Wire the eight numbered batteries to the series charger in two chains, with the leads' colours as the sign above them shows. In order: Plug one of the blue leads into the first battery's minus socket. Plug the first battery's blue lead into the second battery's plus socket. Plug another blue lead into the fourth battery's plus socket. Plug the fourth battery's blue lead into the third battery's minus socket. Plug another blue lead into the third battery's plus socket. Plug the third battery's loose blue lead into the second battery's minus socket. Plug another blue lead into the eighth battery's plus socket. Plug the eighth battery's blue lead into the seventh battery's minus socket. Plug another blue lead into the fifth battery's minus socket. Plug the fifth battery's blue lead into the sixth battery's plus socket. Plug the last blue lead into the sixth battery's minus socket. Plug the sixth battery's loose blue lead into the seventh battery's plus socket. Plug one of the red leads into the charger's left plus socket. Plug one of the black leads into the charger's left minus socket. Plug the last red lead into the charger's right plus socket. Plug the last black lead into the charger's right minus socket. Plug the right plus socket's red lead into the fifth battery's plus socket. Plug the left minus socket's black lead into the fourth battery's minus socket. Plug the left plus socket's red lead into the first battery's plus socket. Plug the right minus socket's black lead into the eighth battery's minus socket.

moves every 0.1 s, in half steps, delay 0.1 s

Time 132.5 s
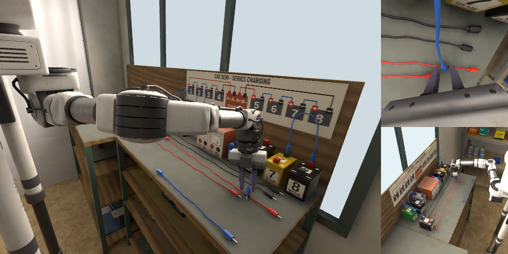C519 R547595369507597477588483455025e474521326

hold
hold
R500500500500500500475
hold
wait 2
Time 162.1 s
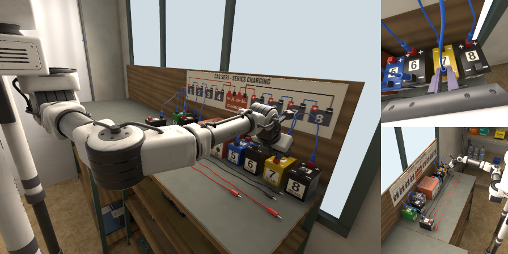C519 R576571388554571545563500423013e467535315

hold
hold
hold
hold
hold
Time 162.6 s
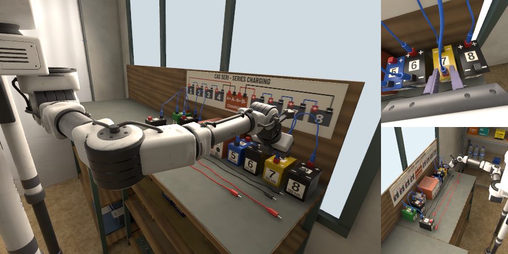C519 R576571388554571545563500423025e466535314

R498498499
R492490494
R484482488499498502496
R478474483495494506500
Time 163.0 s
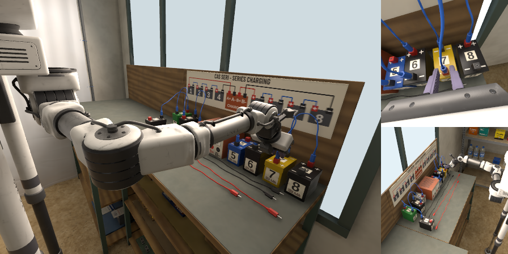C519 R575569387554571545563500423025e466535314

R475472480490488509500
R477478478486482515500
R477490480482478518500
R480496481480474518500e519468522
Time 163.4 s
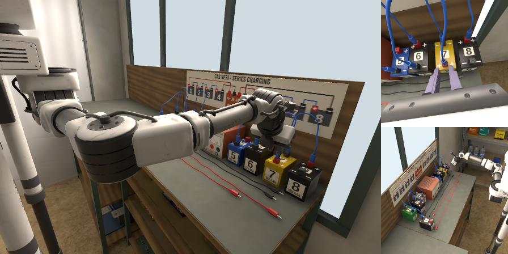C519 R570565383544578544571500429021e465531313

R480502481478474519500e520470525
R480504481478474517500e520474525
R480506481478474517500e518476526
R480508481475472516500
